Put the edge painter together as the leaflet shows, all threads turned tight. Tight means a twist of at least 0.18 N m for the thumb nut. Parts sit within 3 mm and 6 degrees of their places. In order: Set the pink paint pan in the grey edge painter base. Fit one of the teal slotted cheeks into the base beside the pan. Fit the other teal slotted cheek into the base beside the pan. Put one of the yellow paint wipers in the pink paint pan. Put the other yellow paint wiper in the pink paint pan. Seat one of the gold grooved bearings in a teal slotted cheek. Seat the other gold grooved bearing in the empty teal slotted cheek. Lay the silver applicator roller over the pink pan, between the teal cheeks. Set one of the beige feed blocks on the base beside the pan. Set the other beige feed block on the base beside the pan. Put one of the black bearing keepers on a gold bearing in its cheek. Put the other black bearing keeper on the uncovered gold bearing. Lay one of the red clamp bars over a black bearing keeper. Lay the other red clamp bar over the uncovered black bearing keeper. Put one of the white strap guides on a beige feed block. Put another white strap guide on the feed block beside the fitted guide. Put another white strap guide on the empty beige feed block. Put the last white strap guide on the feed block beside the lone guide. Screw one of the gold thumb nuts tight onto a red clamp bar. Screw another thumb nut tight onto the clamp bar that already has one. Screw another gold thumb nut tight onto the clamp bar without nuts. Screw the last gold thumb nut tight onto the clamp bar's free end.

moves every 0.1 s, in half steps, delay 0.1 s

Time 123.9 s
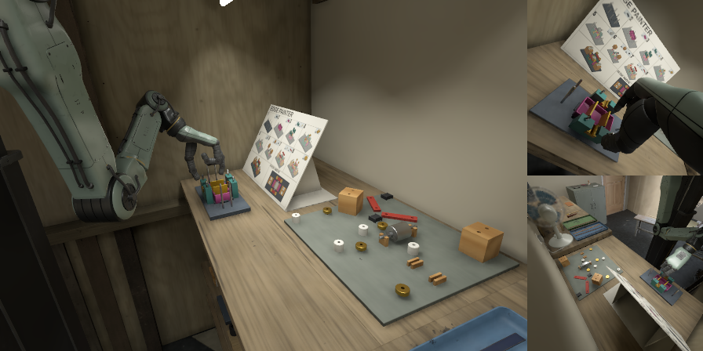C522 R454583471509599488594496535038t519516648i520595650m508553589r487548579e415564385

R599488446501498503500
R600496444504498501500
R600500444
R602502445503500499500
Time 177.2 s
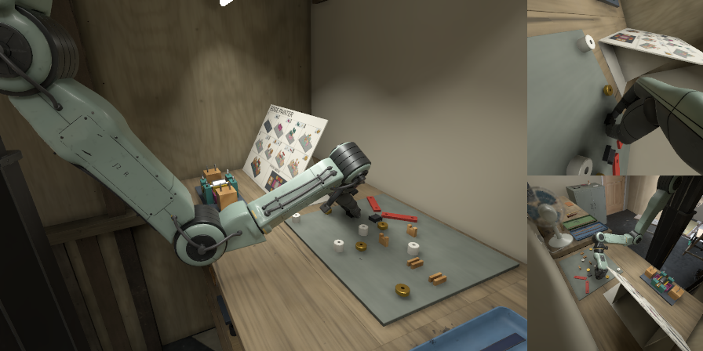C522 R554606436551583522463499593008t520537649i521574651m508554578r487551570e462582377

R500480500t500496500i499506499m500498505r500498506
R498476499i500502499m500497506r500499507
R500480500m500497505r500499506
R500488500i500499500m500499504r500500504
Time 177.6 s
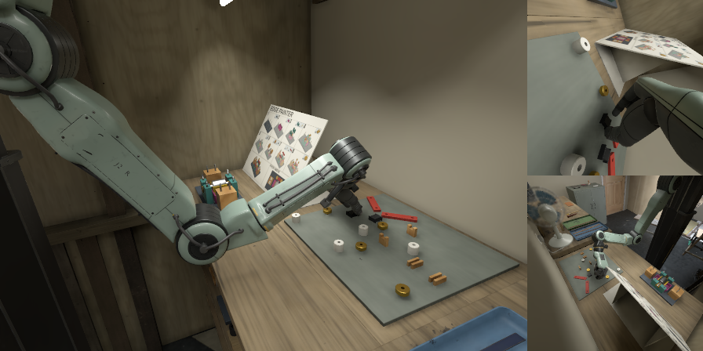C522 R554602436551583522463499593014t519533649i520580650m508551583r487549576e463582378

hold
Rm500501502
Rm500501502r500500501
hold
Rt500496501i500505501
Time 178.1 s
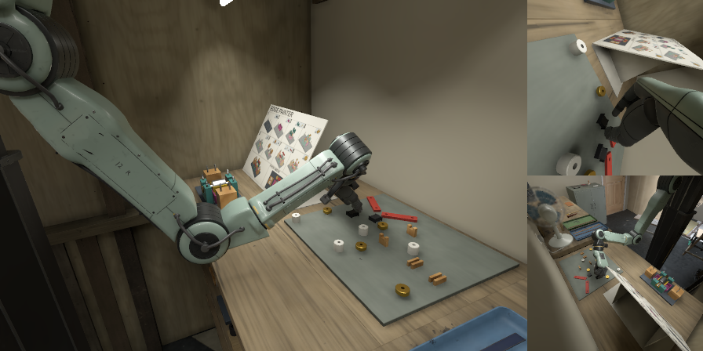C522 R554601436551583522463499593014t519533649i520580650m508551587r487549580e463582378

Rt500483503i499519503m500501501
Rt500468502i499534501m500501502
Rt501464498i500536497
Rt500471495i500525495
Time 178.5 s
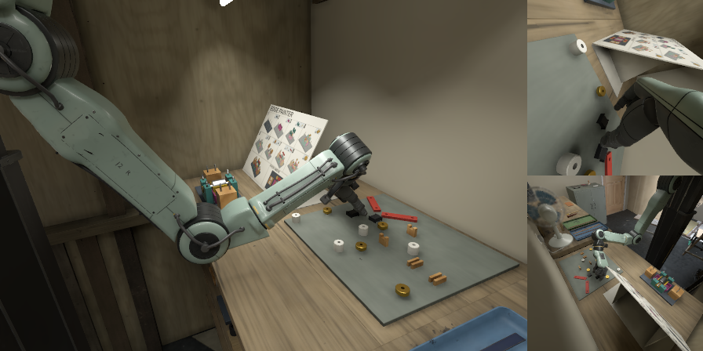C522 R554601436551583522463499593061t519503651i519613652m508552589r487549580e463582378

Rt500484496
hold
Ri500501500
hold
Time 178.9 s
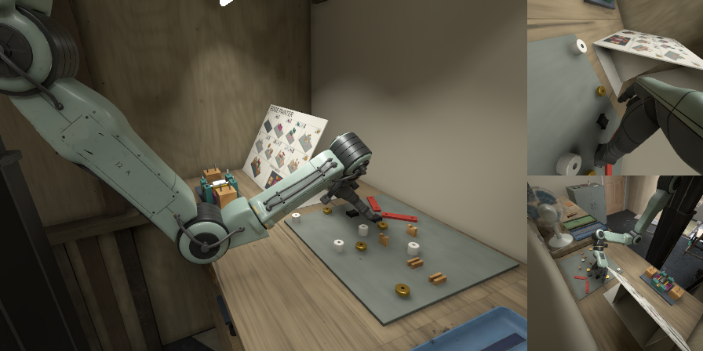C522 R554601436551583522463499593082t519487647i519625648m508552589r487549580e463582378

hold
R501494503499504502500t500507502i500498501
R501488503499510504500t500510501i500495501
R501488504496524507500t500512501i500493501
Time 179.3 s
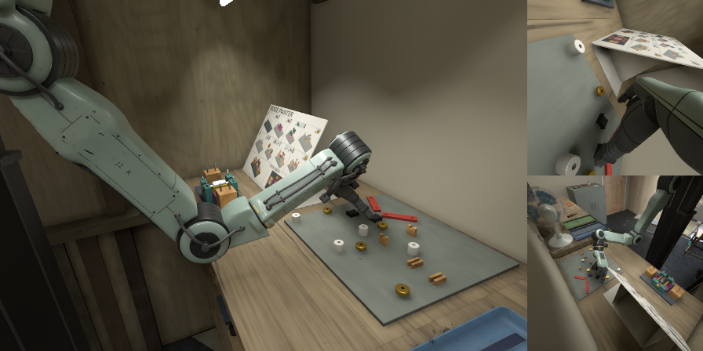C522 R554600437550584519466498594075t519493649i519623649m508552589r487549580e463581378

R501496504494540513500t500511500i500491501
R503498505494548517500t500511500i500491501
R504498508496552520500t500510499i500490500
R504498506498554518500t500510496i500489500
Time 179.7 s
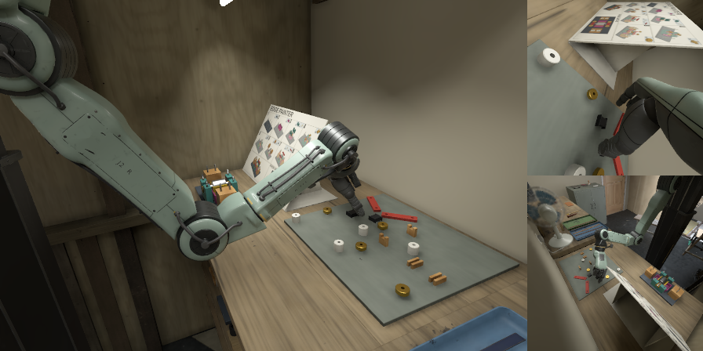C522 R555600437542591499500500600055t520507649i519610650m508552589r487549580e462582382

R505498504500554519500t501510489i500490497
R503498503502554520500t502511483i500490492
R505498504503554518500t501507487i501490486
R505500504505554518500t501505491i502491484
